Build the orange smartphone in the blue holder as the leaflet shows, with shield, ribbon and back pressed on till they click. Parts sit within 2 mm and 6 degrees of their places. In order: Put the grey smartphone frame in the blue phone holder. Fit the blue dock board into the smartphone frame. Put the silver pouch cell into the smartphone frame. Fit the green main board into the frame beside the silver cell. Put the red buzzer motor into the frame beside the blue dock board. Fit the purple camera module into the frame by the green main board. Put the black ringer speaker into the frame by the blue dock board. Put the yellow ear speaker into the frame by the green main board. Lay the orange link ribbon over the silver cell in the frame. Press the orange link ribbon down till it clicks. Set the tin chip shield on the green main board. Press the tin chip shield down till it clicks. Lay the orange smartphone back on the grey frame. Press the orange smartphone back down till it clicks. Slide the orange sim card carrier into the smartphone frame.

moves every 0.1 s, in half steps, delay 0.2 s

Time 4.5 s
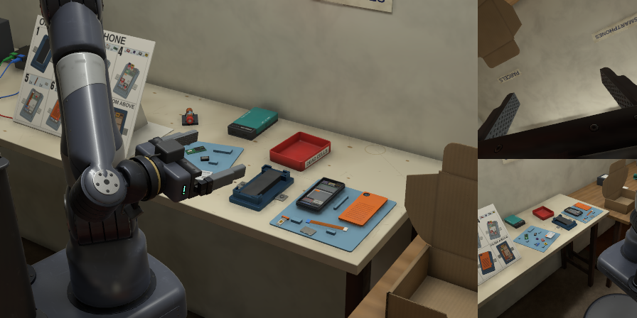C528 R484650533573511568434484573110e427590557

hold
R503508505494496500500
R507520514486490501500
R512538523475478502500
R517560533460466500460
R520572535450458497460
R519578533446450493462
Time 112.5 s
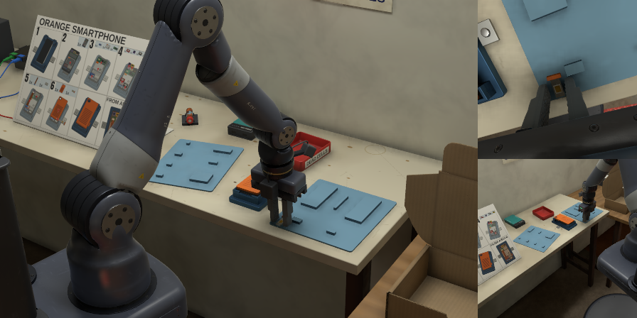C528 R512733607506600507580500441022e472605572

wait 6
R500500500
hold
hold
R500486500503504500500
R502470501504512498500
R515466505512534489500
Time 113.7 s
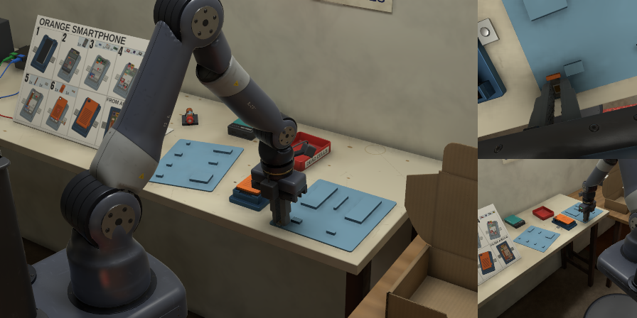C528 R512733607505600507581500441011e472605572

R530472508523554480500
R538482509526568485500
R539490510525578495500
R538496509522582505500
R536498507519582511500
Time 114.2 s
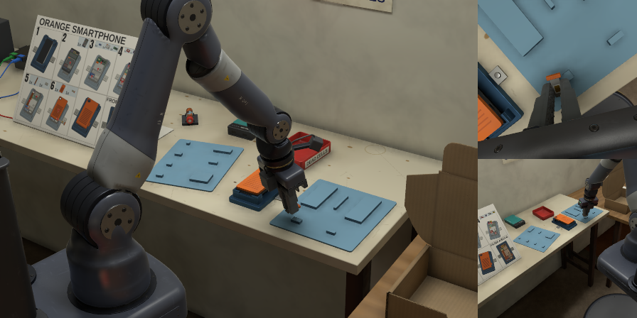C528 R519726609521596518547506412011e467601568

R534502506513582519500
R531508503505578525500
R526512501494568532500
R517516499484556537500
R508520499487540528500
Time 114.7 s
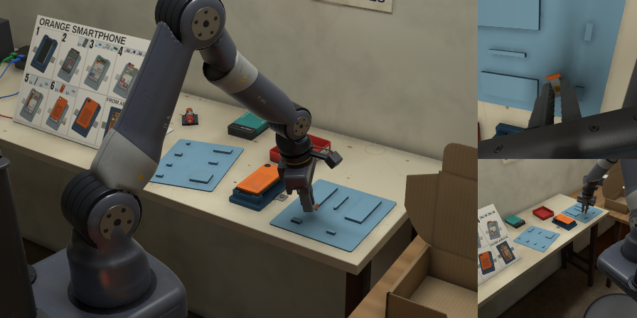C528 R528727611517598512472517406011e473604570

R501522498491528516500
R498518499496514507500
R498512499
R498506499500500500500
hold
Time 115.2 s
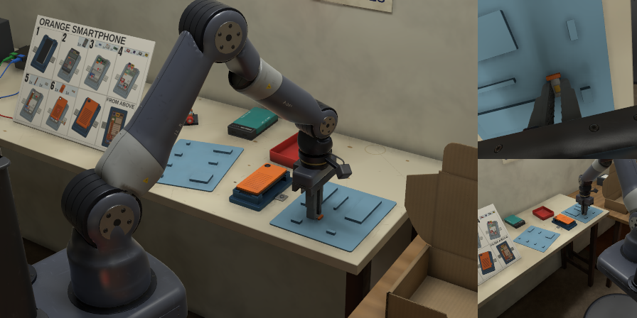C528 R530733611500600501445501417011e482612575

hold
R498500499500500500506
hold
hold
hold
R501488498500500497500
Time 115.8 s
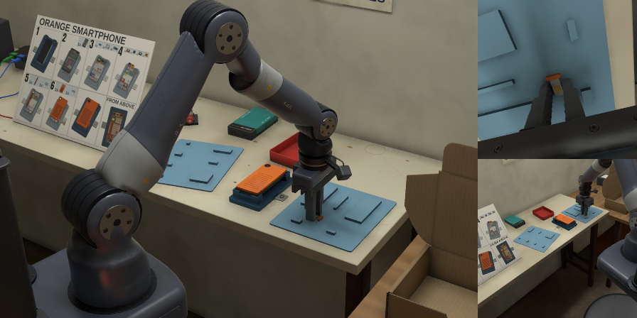C528 R530733611500600501444501417017e482613576

R503468497498500496500
R508458491495500493500
R520464483495500490500
R523480483494500492511
R513498490
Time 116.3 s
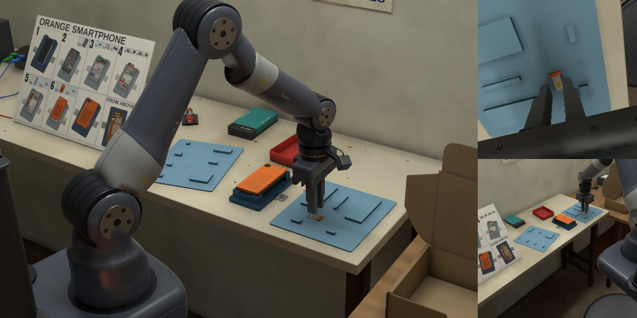C528 R532727609504600499445501417017e479610574

R504506495
hold
hold
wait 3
R500510500500498497500
R501520498
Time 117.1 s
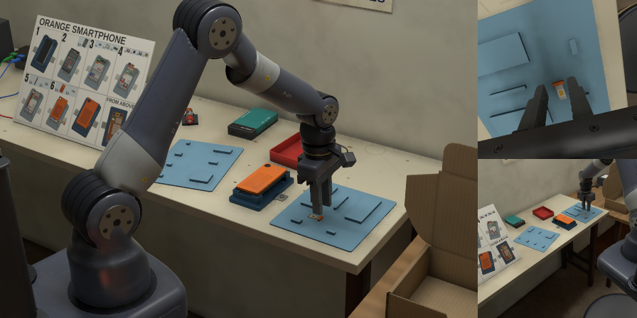C528 R534726608507600497444501417028e479610573

R501524498
R503524497
R501518498
R501510498
R498504499
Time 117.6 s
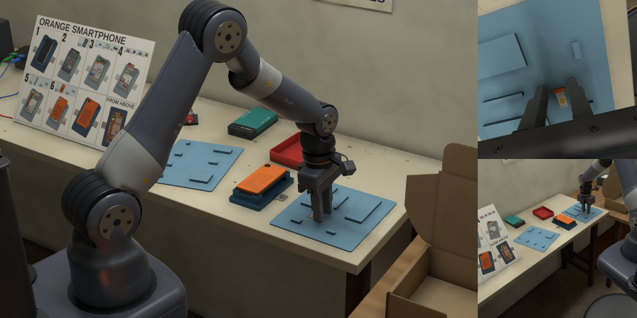C528 R535732607508600496445501416028e482612575

hold
R498500499
R500500497500500500484
hold
hold
hold
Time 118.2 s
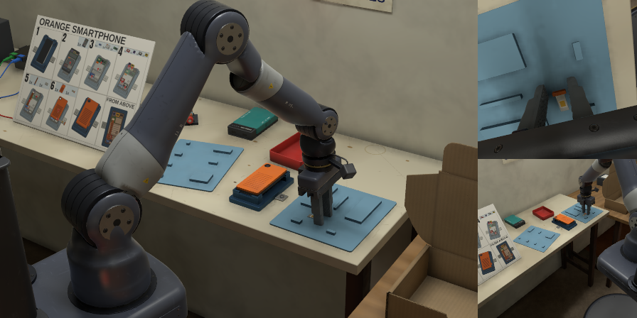C528 R535733607508600496445501416028e482613575

hold
hold
R500482500500500500495
R497462503503498497500
R487450515518494482500
R473448532533490471500
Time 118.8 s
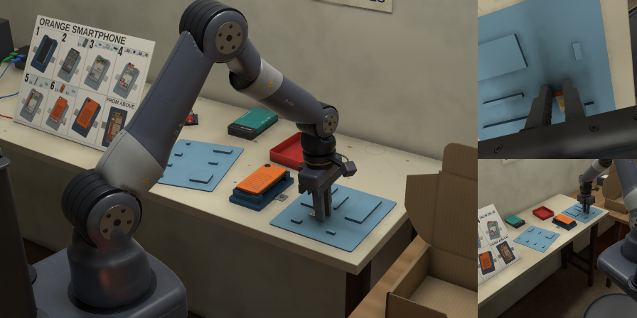C528 R535731608508600497445502416017e482613575

R443464551528486479500
R421482564511482496500
R422498554489484519500
R435508536473488535500
R456518520475492532500
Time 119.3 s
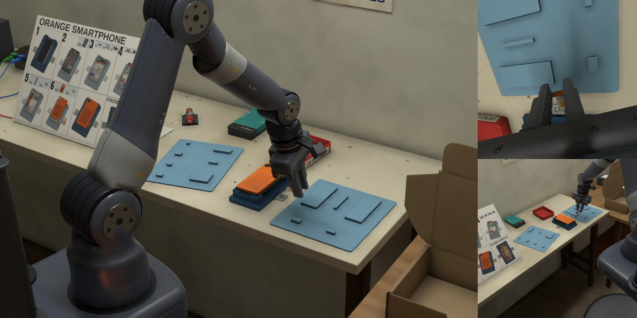C528 R521721620520597515457522412017e468602571

R475524510487496518500
R490522502495500506500
R497514500499500502500
R498506499
hold
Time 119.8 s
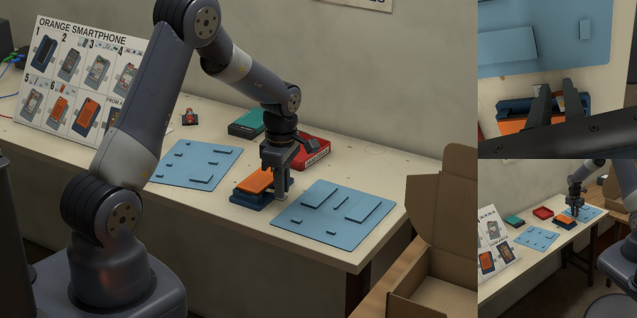C528 R513727624501600500459501409017e470608580

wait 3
R498498499
R494498500
R494500500
R494500500
hold
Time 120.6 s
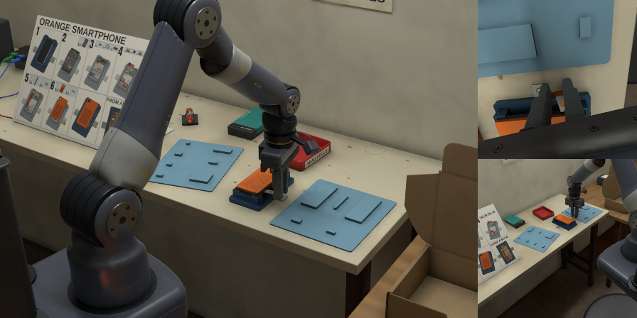C528 R512727625501600501459501409017e471608581

R497500500
hold
R499500502
R499500502498502499500
R499500502498506499500
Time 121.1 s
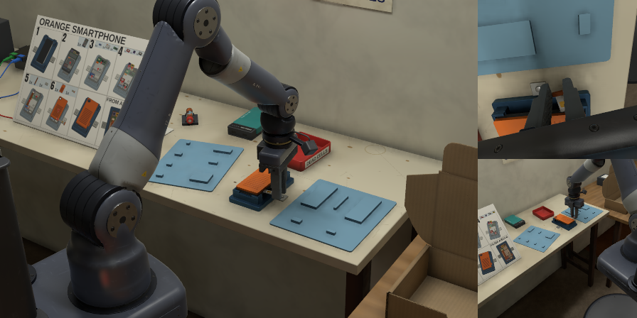C528 R512728625501600501460501409017e470608581

R497500497501512498500
R495500496501514498500
R497500497500510500500
hold
hold
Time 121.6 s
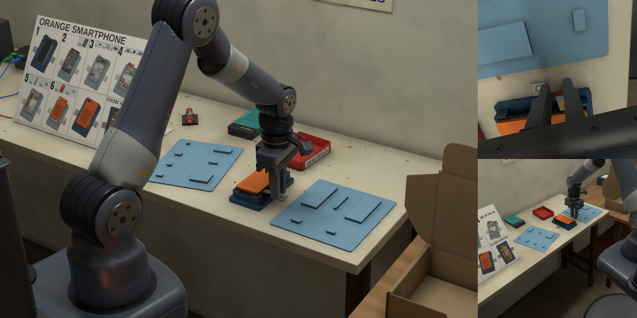C528 R511728625502600501452501412017e470608581

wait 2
R496500499500508500500
R492500501498514499500
R489500501498512499500
R487498502501510498500
R488498505
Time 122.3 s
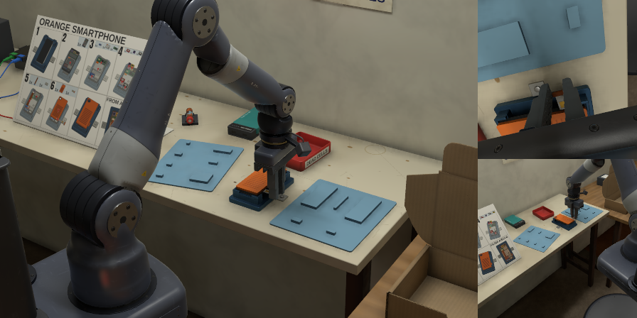C528 R510728625501600500447501415017e469608581

R486500507
R490500505
R493500502
hold
R497500500499500502510
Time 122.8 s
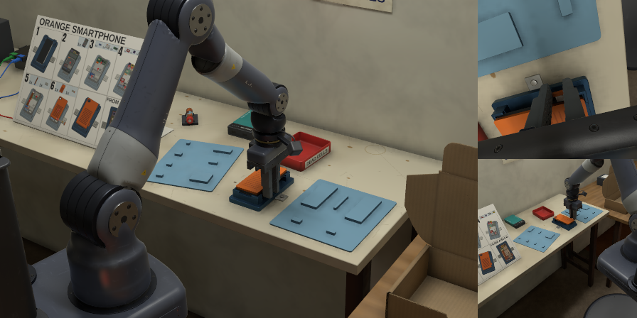C528 R507728627502600500444501417017e468607582

R497500500499500502505
R498498499502500501500
R504498495
R511498491502498501500
R509498492
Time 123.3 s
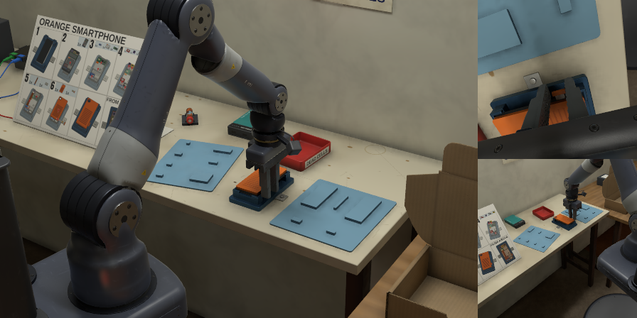C528 R506728627502600500443501418022e468608582

R505498494
hold
hold
R498498499501500498478
hold
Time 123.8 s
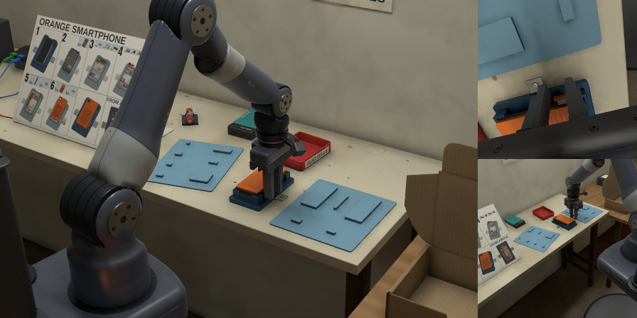C528 R508727626501600500444501417022e469608581

hold
hold
hold
hold
hold
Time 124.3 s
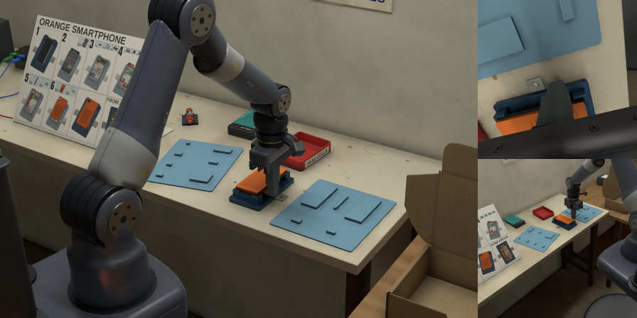C528 R508727626502600501444502417000e468607581

R497500500
R495498503
R493498502
R493498502
R493500502
R496500502
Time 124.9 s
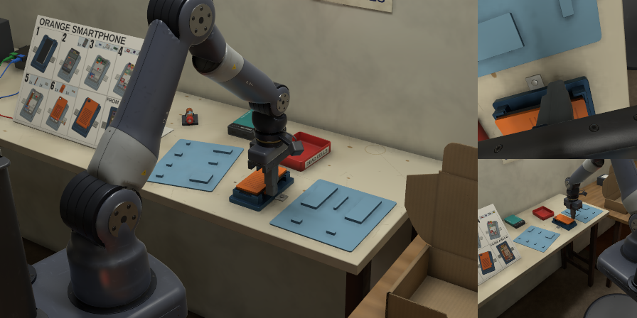C528 R507727627502600501444502417000e468607581

R497498500
R497498500
hold
hold
R504498495
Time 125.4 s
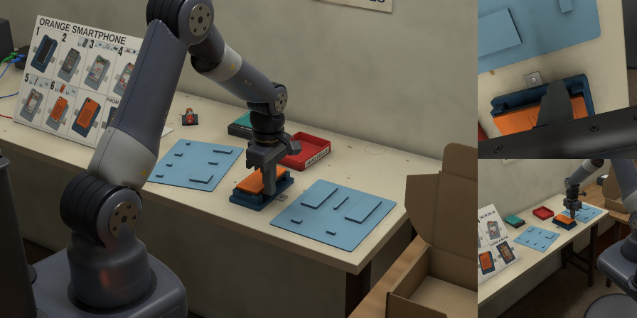C528 R506727627502600501444502417000e467607582

R509498492
hold
hold
hold
R500484497
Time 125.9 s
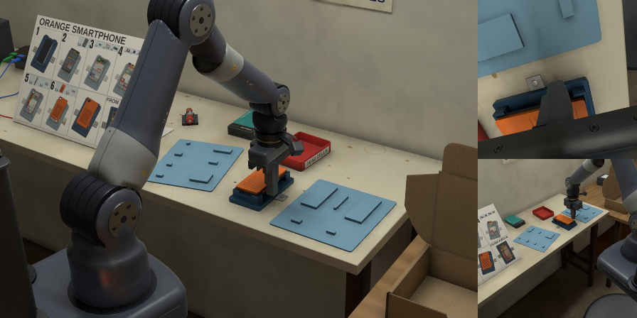C528 R508727626502600501444502417000e468607581

R501464498504500498500
R504442501516500487500
R505424504525500477540
R505418504530500471540
R504426501531500474540
R504446493523500480540
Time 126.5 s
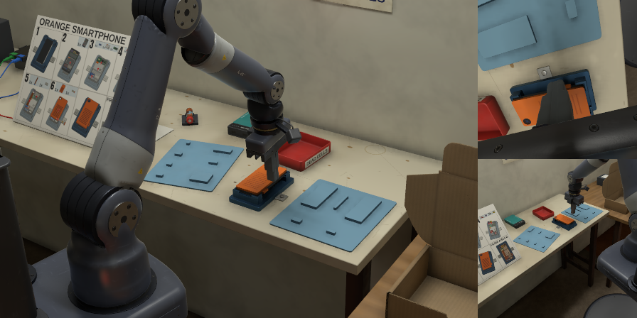C528 R508715627511599511445516418000e461600573

R500472487513500488540
R501492490508500494540
R500502494503500497536
hold
R498502499500500500500
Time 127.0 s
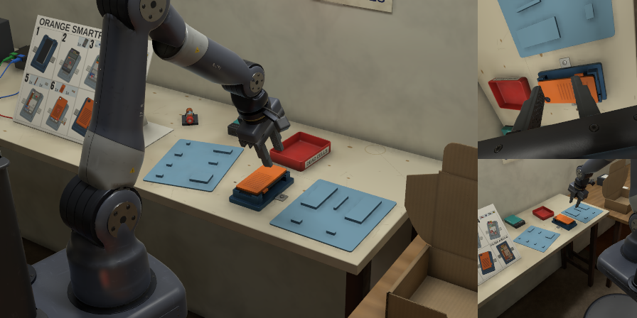C528 R509703626527592529450539423043e451593561

R500500497
hold
hold
hold
hold
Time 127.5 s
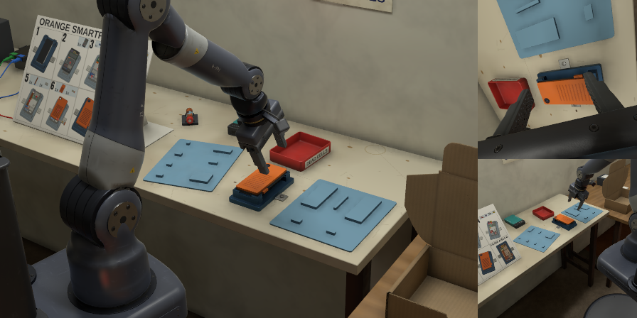C528 R509704625527592529450539423070e451593561

hold
hold
hold
hold
hold
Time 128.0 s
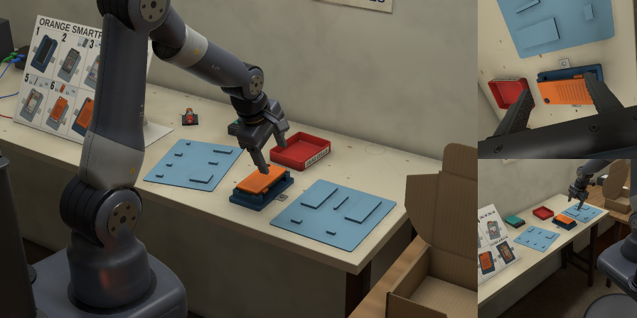C528 R509704625527592529450539423070e451593561

done
